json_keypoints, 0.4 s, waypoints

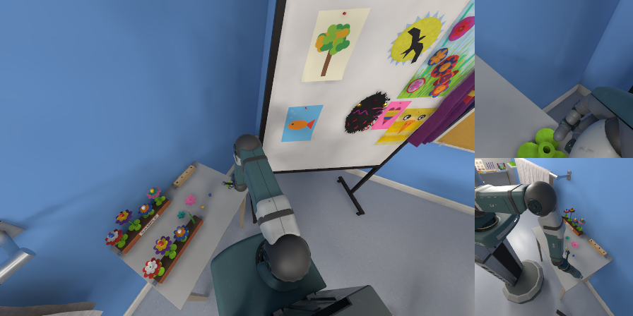R 603 0 26, 18 33 -93, 87 -50 0, 13, tips 17 27 106, 17 67 108, 6 43 74. Base. Camera 15 148 962, 64 -21 -74, -32 -95 0
{"arm": {"points": [580.5, -39.0, 137.3, 588.2, 8.5, 26.1, 617.1, -8.1, 26.0], "thumb": [17.0, 27.0, 106.3], "index": [17.2, 67.3, 108.1], "middle": [6.1, 43.4, 74.0]}, "base": [0.0, 0.0, 0.000]}

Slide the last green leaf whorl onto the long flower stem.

{"arm": {"points": [592.4, -42.6, 128.3, 600.1, 4.8, 17.1, 629.1, -11.8, 17.1], "thumb": [17.0, 26.9, 106.3], "index": [17.2, 67.0, 108.1], "middle": [6.0, 43.9, 73.9]}}
